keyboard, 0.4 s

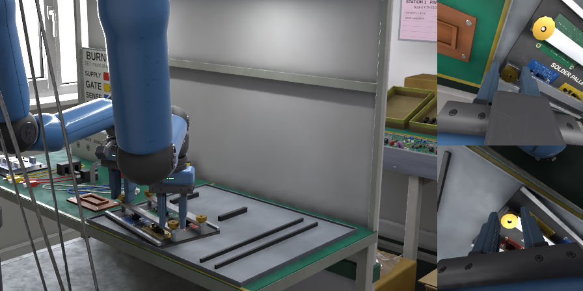R -99 515 1381, 0 100 0, -100 0 5, 34. L -236 516 1571, 0 100 0, 83 0 -55, 34. Base. Camera 572, 0 24 97, 100 0 0

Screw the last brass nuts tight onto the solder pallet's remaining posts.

R> q49 L> q49
